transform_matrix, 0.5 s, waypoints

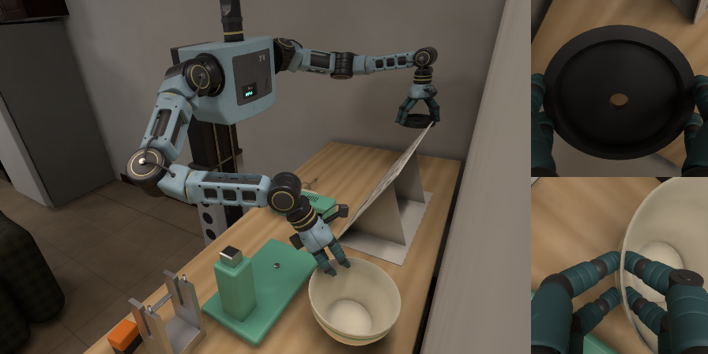R 533 -309 103, 47 20 -86, 59 -79 14, 0, tips 19 -4 129, 19 7 131, -19 7 131, -19 -4 130. L 545 435 219, 3 -4 -100, -80 -60 0, 112, tips 18 67 130, 19 -68 130, -19 -69 130, -19 68 130. Base. Camera 725 -823 625, -52 72 -47, 83 55 -8
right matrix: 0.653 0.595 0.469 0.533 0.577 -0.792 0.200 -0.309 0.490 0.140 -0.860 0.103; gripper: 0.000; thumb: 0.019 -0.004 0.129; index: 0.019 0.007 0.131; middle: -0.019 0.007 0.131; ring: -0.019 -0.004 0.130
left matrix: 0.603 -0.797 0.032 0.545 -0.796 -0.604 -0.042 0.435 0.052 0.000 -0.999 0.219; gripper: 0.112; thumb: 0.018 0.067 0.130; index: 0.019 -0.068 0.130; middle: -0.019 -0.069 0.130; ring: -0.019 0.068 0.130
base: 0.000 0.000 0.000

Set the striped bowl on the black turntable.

right matrix: 0.626 0.625 0.466 0.498 0.604 -0.767 0.219 -0.292 0.494 0.144 -0.857 0.235; thumb: 0.019 0.029 0.101; index: 0.019 -0.040 0.078; middle: -0.019 -0.040 0.077; ring: -0.019 0.040 0.080
left matrix: 0.702 -0.711 0.039 0.547 -0.710 -0.703 -0.037 0.348 0.054 -0.001 -0.999 0.326; gripper: 0.104; thumb: 0.018 0.050 0.135; index: 0.020 -0.043 0.136; middle: -0.018 -0.039 0.137; ring: -0.018 0.039 0.137
